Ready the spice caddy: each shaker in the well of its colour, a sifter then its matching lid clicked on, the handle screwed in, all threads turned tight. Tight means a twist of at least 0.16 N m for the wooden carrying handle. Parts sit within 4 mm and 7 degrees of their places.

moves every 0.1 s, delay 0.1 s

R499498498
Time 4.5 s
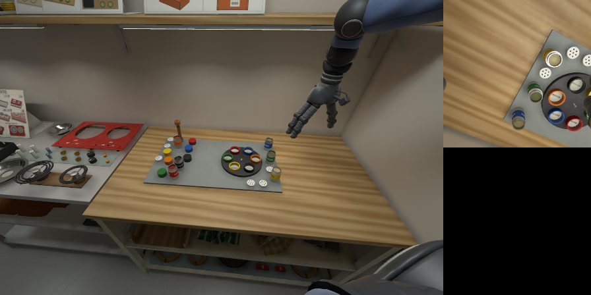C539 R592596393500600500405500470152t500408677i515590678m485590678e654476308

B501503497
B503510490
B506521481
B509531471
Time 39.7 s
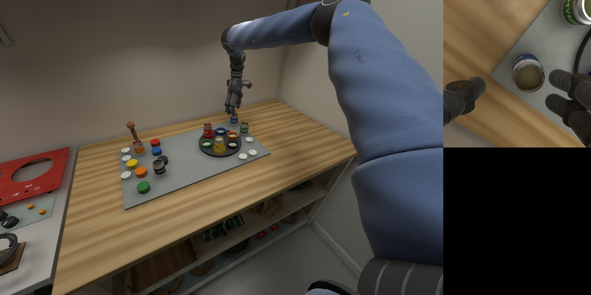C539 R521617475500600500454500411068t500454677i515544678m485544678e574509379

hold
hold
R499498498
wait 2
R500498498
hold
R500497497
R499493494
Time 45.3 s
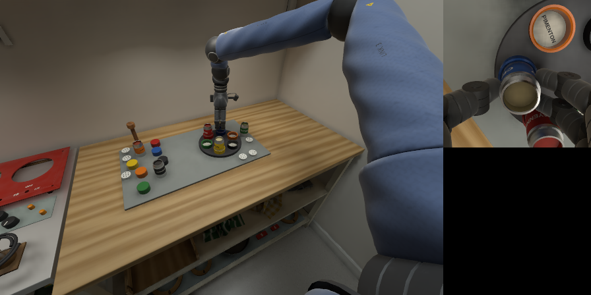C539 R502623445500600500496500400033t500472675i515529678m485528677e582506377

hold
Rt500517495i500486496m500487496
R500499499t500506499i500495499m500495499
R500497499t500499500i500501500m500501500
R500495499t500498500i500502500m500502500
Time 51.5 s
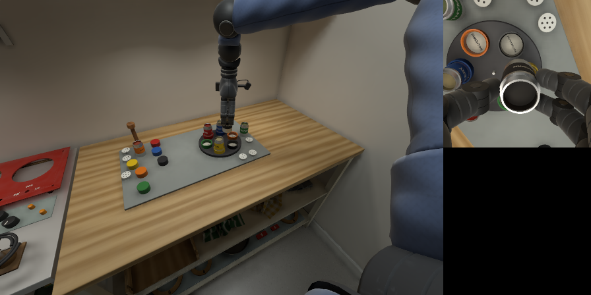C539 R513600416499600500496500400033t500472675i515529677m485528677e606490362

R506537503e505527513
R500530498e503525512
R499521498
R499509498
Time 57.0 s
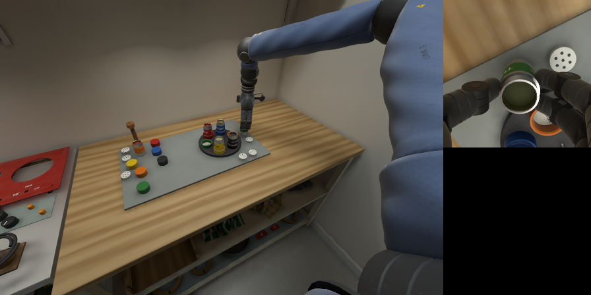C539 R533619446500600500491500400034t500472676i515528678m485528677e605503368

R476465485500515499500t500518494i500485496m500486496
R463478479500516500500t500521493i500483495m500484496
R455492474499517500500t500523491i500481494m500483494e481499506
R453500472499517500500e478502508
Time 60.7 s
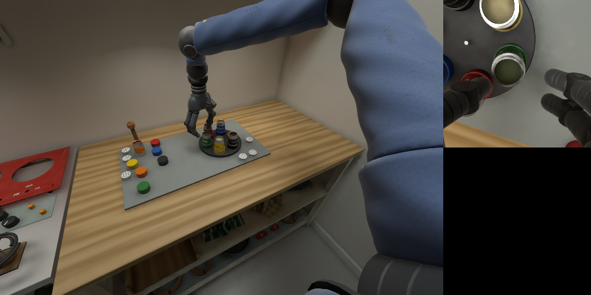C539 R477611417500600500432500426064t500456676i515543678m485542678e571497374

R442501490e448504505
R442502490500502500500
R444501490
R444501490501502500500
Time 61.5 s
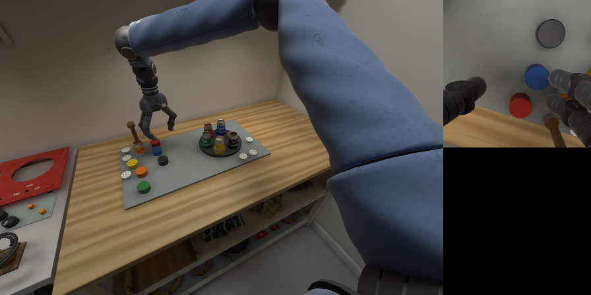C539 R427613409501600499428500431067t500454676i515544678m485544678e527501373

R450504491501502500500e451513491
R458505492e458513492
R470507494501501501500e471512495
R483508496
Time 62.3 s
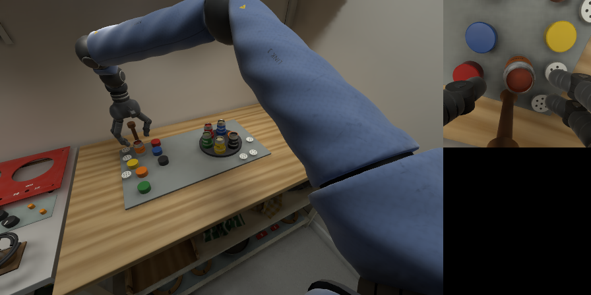C539 R408617406500600500427500432067t500454676i515544678m485544678e509506369

R499506498t500504500i500496500m500496500
R499514498t500512500i500488500m500488500
R500520499i500488500
R500519499t500511500i500488500m500488500
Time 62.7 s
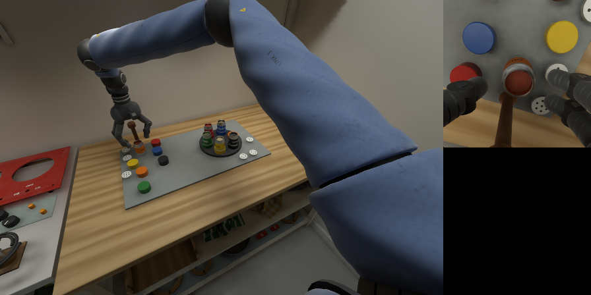C539 R408621406500600500427500432055t500461676i515538678m485538678e509509371

R500516498t500503500i500498500m500498500
R500509498t500506499i500495499m500496499
Rt500515496i500488497m500489497
Rt500523492i500481494m500482495
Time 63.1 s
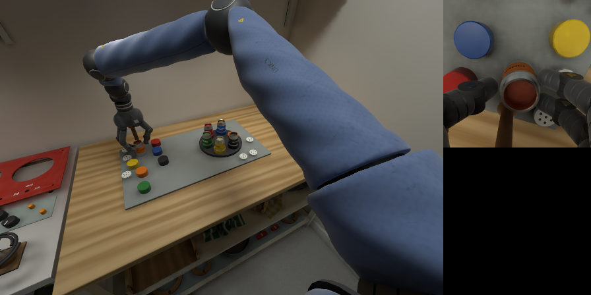C539 R408627406500600500427500432039t500469676i515531678m485531677e509512372

R499499499t500522492i500482494m500483495
Rt500522492i500481494m500482495
hold
hold
R500488498
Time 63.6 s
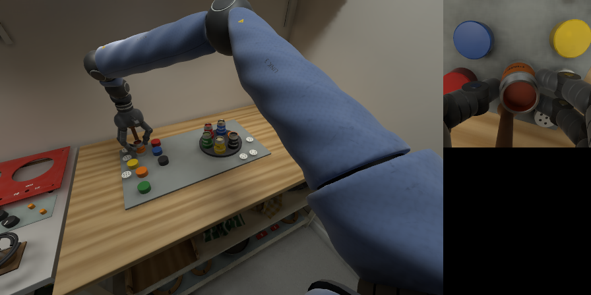C539 R408627406500600500427500432033t500472675i515528677m485528677e509513372

R503477499500501500500
R515466503500502500500
R528463507500502500500e522471496
R540466510500503500500e531464495
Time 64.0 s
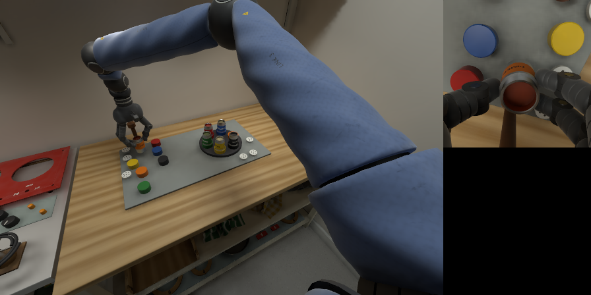C539 R414615408500600500425500434033t500472675i515528677m485528677e516504371

R547470510500503499500e536471498
R550475512499504499500e542483503
R550477513499503500500e543487503
R551481513500503500500e543489502
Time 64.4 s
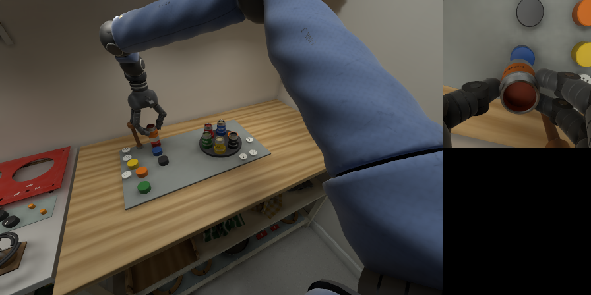C539 R431606412500600500422500437033t500472675i515528677m485528677e534494371

R553485513500503499500e543492502
R553491512500504499500e542497503
R554495513500504499500e543499503
R555498513499503499500e543501502
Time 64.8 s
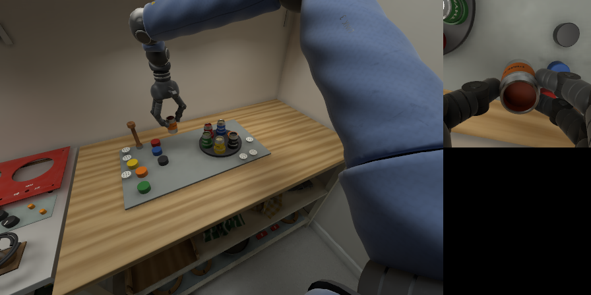C539 R453601418499600501419500441033t500472675i515528677m485528677e554490372

R555498513499503499500e542501500
R554498513500503499500e541502498
R554498513500504499500e541502497
R554498513500503500500e540503497
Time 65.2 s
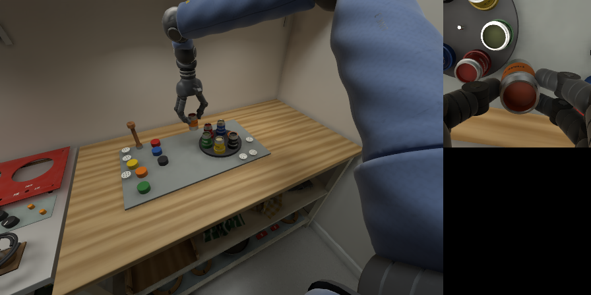C539 R476601424500600500417500444033t500472675i515528677m485528677e572490371

R554498513500503500500e539503496
R555498513500503499500e538504494
R554499513500503499500e535505494
R552505513500504499500e534508495
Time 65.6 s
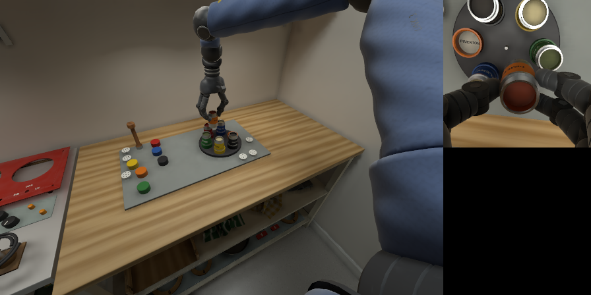C539 R502601431500600500414500449033t500472675i515528677m485528677e589491368

R548512511500504499500e530511497
R535523508500503499500
R520530504501502500500e515525508
R507527501e508525510
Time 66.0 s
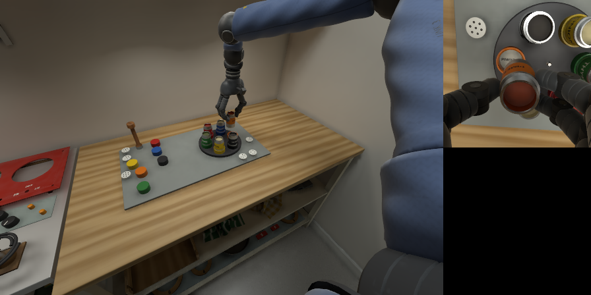C539 R517608435500600500412499452033t500472675i515528677m485528677e600497368

R502519499501501499500e503517507
R499508498
R499501498500500500500
hold
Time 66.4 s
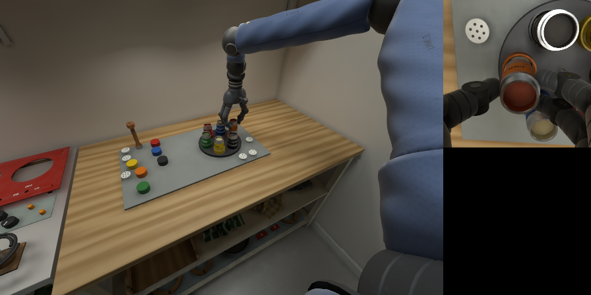C539 R518616435500600500412500453033t500472675i515528677m485528677e601501369

hold
R499503500
R498506500
R498508499
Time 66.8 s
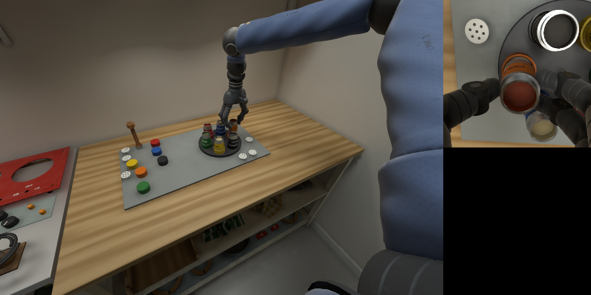C539 R518617436500600500412500453033t500472675i515528677m485528677e600502370

R499507498
R500508498
R500508498
R499508499
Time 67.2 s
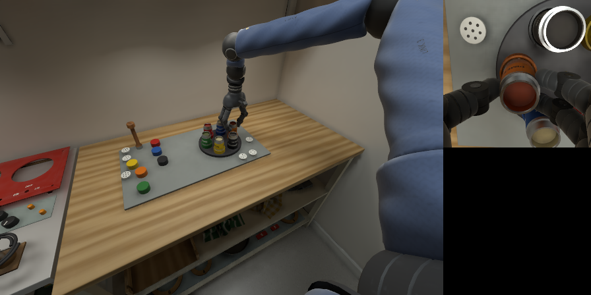C539 R518621436500600500412500453033t500472675i515528677m485528677e601505371

R499505499
R499502499
hold
hold
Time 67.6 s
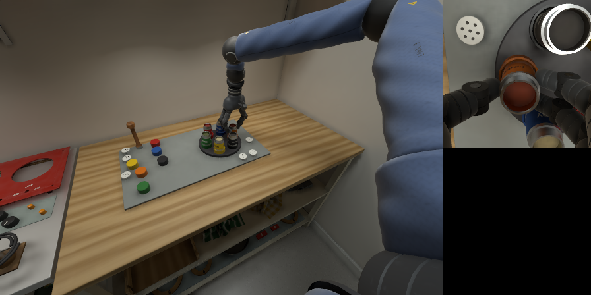C539 R518623436500600500412500453034t500472675i515529677m485528677e601505372

Rt500511497i500490498m500491498
R499499499t500499500i500499500m500499500
R499498499t500498500i500501500m500501500
R499495499t500498500i500503500m500503500
R500487498t500497500i500504500m500504500
R497477498t500492500i500508500m500509500e497489496
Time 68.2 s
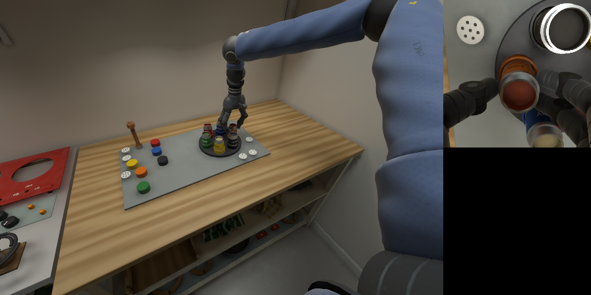C539 R518620436500600500412500453041t500468675i515532678m485531677e601505371

R487469494t500489500i500510500m500510500e490485497
R473467490t500491501e481484499
R460477486m500505500e473490504
R450489484500499500500m500503501e466495508
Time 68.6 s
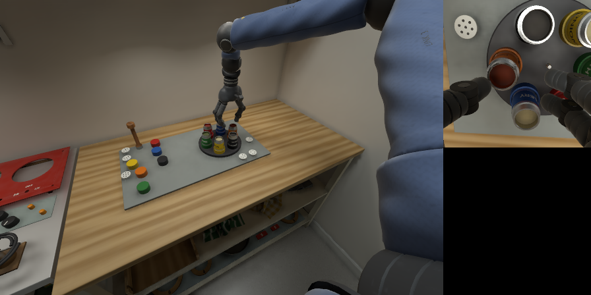C539 R506609432500600500412500453060t500458676i515541678m485540677e594498370

R447497483e463500510
R447499482500499500500e462501510
R447500482500499500500e461503509
R447502482500498500500e460504509
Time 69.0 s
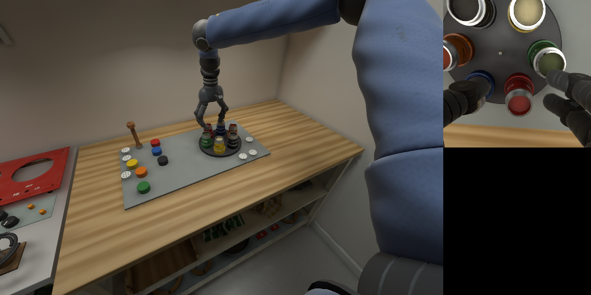C539 R487610426500600500412501452061t500457676i515541678m485542678e579497373

R448505482e460506508
R448506482500499501500e460506507
R449509482500499501500
R448509482
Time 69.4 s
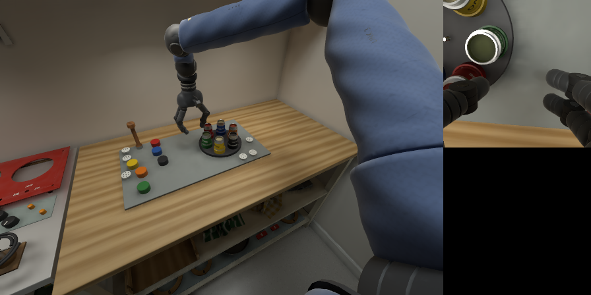C539 R465613419500600500413500450061t500457676i515541678m485542678e562498376

R448510483500499500500
R448510482e455511503
R448510482500499501500e455510501
R448509482501498501500e455510499
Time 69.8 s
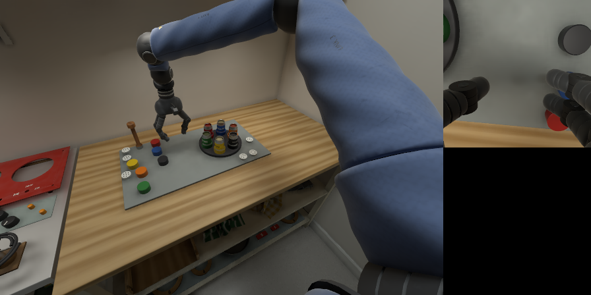C539 R444618412501600500414500449061t500457676i515541678m485542678e543502376

R449510482e455513498
R448510482e453514497
R449509483500499501500e453514495
R448510482e452515493
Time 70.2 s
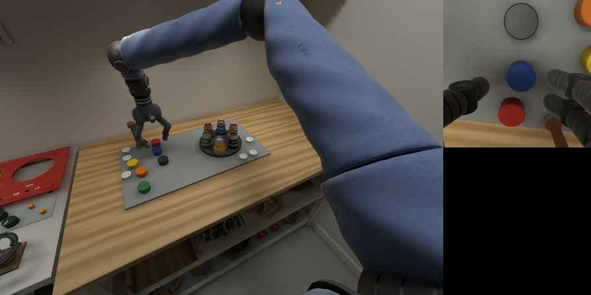C539 R423622405500600500415500448061t500457676i515541678m485542678e524506374

R449511482e452516491
R450510483501499500500
R456510485
R463511487500499501500
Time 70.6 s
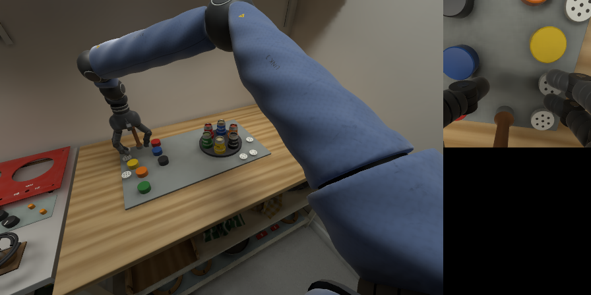C539 R403627398501600500416501446061t500457676i515541678m485542678e505512370

R475511491
R485510494
R494506497
R498501498501500500500
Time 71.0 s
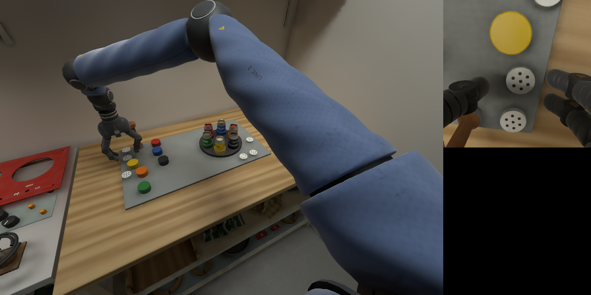C539 R395631396500600500416500446061t500457676i515541678m485542678e498516368

hold
R500498499
hold
hold
R500499499
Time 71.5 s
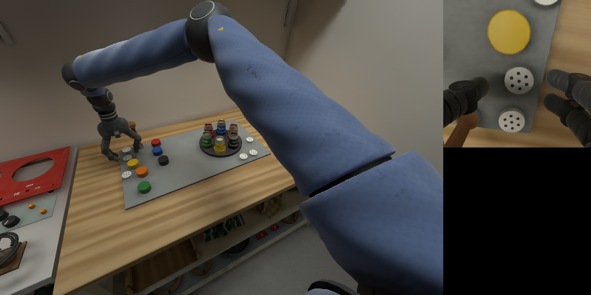C539 R395631396500600500416500446061t500457676i515541678m485542678e498516368

R501499500
hold
R500499499
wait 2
R500503498t500508500i500492500m500491499
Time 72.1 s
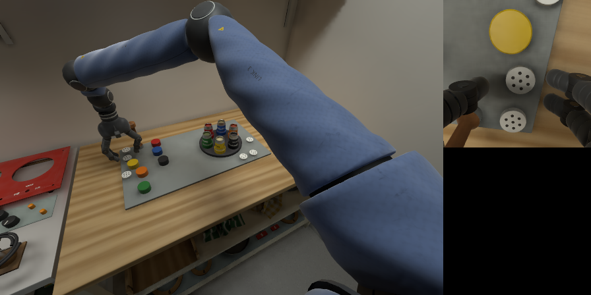C539 R396631396500600500416500446061t500457676i515541678m485542678e498516368

R499508498t500512500i500489500m500488499
R499511498t500512500i500489500m500488500
R499511499t500512500i500489500m500489500
R500508499t500510500i500489500m500489500e497506500
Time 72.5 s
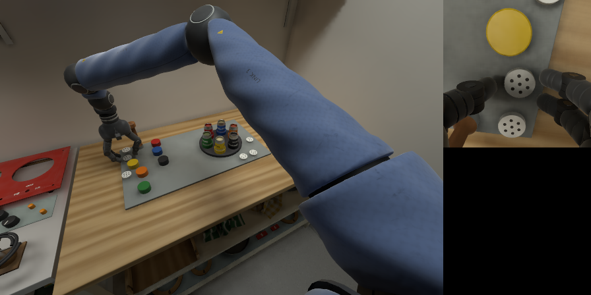C539 R395636396500600500416500446036t500470676i515530678m485529678e497519369

R500504499t500506498i500496499m500496499
R500501498t500514495i500490497m500490497
Rt500522490i500484494m500485494
Rt500523490i500482494m500483494
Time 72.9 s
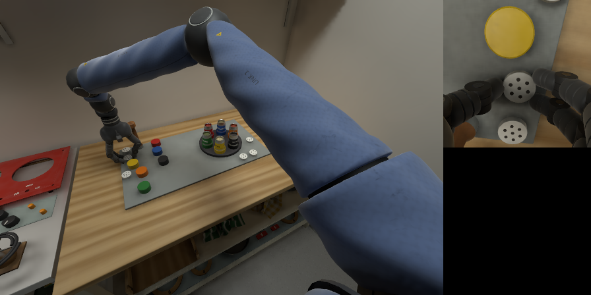C539 R396636396500600500416501446027t500475675i515526677m485524677e497518369

Rt500522491i500481494
hold
hold
R499490498
R501479499
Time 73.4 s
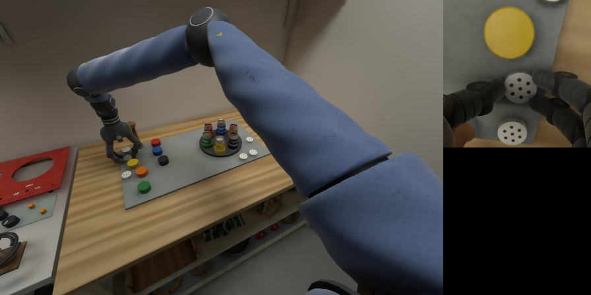C539 R396636396500600500416500446025t500477675i515525677m485524677e497518368

R510467501
R522464504
R536469508e533478507
R545480510e541483510
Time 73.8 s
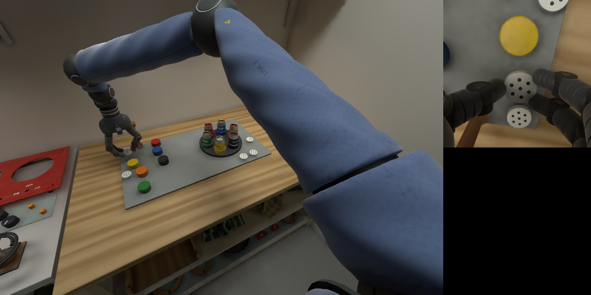C539 R402624398500600501416500446025t500477675i515525677m485524677e507509370

R551487512e546488512
R552490512e548493512
R552490512e547493510
R551491511e545493507
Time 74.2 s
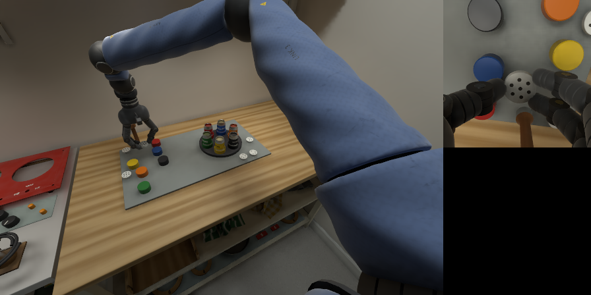C539 R425619403499600500416500446025t500477675i515525677m485524677e528504374

R552491511e545492505
R551491511e544494504
R551491512e544495503
R551491512e543496501
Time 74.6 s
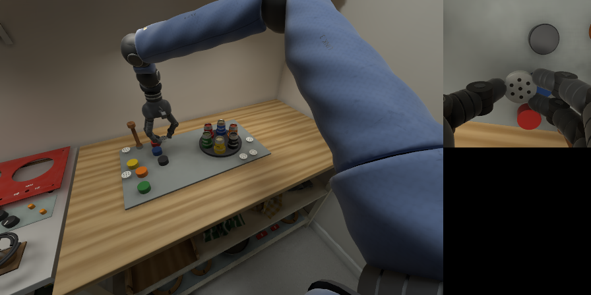C539 R447616409500600500416500446025t500477675i515525677m485524677e548500376

R551491511e543495499
R550491511e542496498
R550491511e541497497
R549491511e540497495
